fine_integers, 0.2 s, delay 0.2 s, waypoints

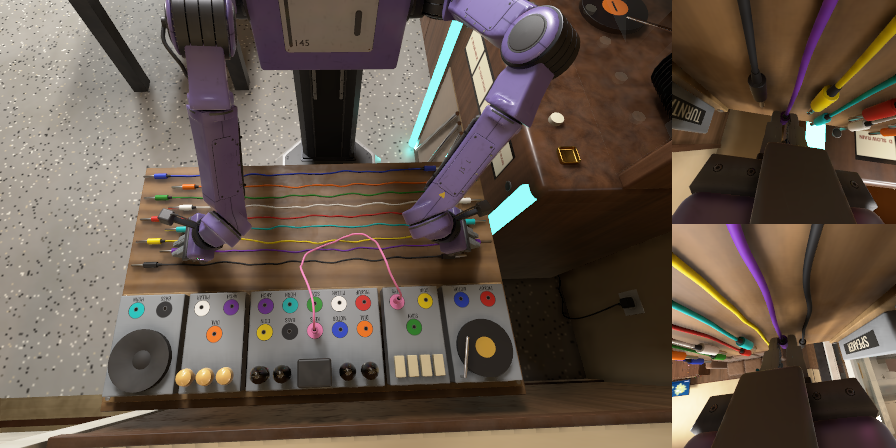R 543 -353 26, 1 -71 -71, 100 2 0, 12. L 537 331 26, 0 71 -71, -100 -1 0, 12. Base. Camera 798 -11 802, -37 2 -93, 3 100 2
54335,-35266,2585,17444,17742,-7253,1210,53663,33055,2577,-17658,17569,7324,1151,0,0,0

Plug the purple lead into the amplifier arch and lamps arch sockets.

45338,-35024,6585,17581,17653,-7247,0,44667,33297,6577,-17819,17497,7349,10,6,0,-2
